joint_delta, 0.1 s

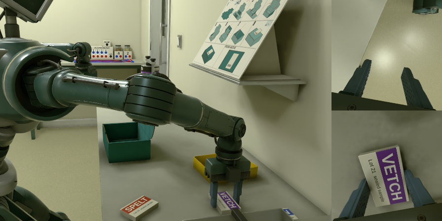R joints 101 74 -124 89 -87 68 -54, 426 -481 15, 0 -1 -100, 92 -38 0, 55. L joints 107 75 -100 125 -82 93 -50, 355 306 163, 0 0 -100, -98 18 0, 50. Torso joints 312. Base. Camera -159 -983 464, 58 77 -26, 80 -59 2

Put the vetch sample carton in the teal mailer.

R512508505514495516507498 L500501500500500500500500 B500500500
